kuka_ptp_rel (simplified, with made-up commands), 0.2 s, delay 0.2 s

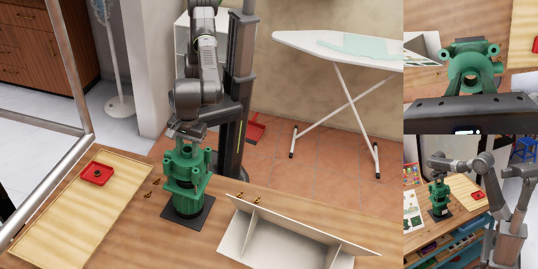R joints -71 37 64 0 79 27, 302 515 295, 0 0 -100, 70 -71 0, 40. Torso joints 483. Base. Camera 552 1203 1037, -29 -68 -67, -92 38 2

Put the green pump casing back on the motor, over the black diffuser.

PTP_REL {A1 -0.12, A2 1.00, A3 1.99, A4 0.00, A5 -2.98, A6 0.13}
GRIP(29.7)
